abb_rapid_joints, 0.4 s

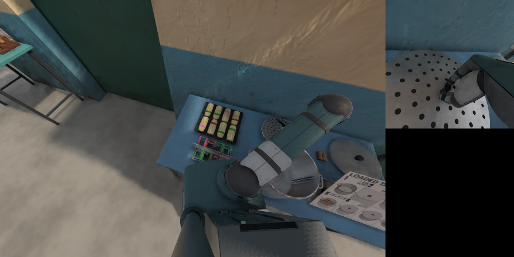R joints 57 62 95 -16 19, 418 -499 58, 19 6 -98, 31 -95 0, 3, tips 15 33 124, 16 58 125, 6 44 69. Torso joints 721. Base. Head -2 61. Camera 5 170 895, 48 -2 -88, -4 -100 0
MoveAbsJ [56.7,61.9,95.3,-15.8,19.2], vmax, fine, tool0;
g_MoveTo 2.8;
Set_thumb [14.9,33.0,123.9];
Set_index [15.8,58.0,125.1];
Set_middle [6.4,43.6,69.2];
Set_torso [721.1];
Set_base [0.0,0.0,0.0];
Set_head [-2.5,61.1];

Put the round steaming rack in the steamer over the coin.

MoveAbsJ [56.7,60.3,96.4,-15.3,19.2], vmax, fine, tool0;
g_MoveTo 0.0;
Set_thumb [17.1,47.6,118.9];
Set_index [18.0,43.7,119.7];
Set_middle [6.5,43.6,65.4];
